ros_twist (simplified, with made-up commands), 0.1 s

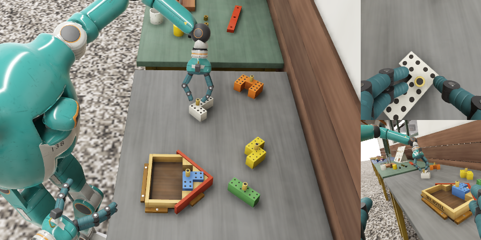R 360 -182 162, 13 99 -7, 99 -13 -6, 126, tips 0 -75 146, 12 74 147, -12 74 147. L 447 395 72, 18 -51 -84, -97 -24 -6, 32, tips 0 25 146, 12 -24 147, -12 -24 147. Base. Camera 810 -618 1033, -28 65 -71, 92 39 0

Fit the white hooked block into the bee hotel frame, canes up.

right_twist: {linear: {x: 0.000, y: 0.000, z: 0.000}, angular: {x: 0.00, y: 0.00, z: 0.00}}
right_gripper: {position: 0.126}
right_thumb: {thumb_x: 0.000, thumb_y: 0.000, thumb_z: 0.000}
right_index: {index_x: 0.000, index_y: 0.000, index_z: 0.000}
right_middle: {middle_x: 0.000, middle_y: 0.000, middle_z: 0.000}
left_twist: {linear: {x: 0.006, y: 0.001, z: -0.034}, angular: {x: 0.00, y: 0.00, z: 0.00}}
left_gripper: {position: 0.033}
left_thumb: {thumb_x: 0.000, thumb_y: 0.000, thumb_z: 0.000}
left_index: {index_x: 0.000, index_y: 0.000, index_z: 0.000}
left_middle: {middle_x: 0.000, middle_y: 0.000, middle_z: 0.000}
cmd_vel: {linear: {x: 0.000, y: 0.000}, angular: {z: 0.00}}
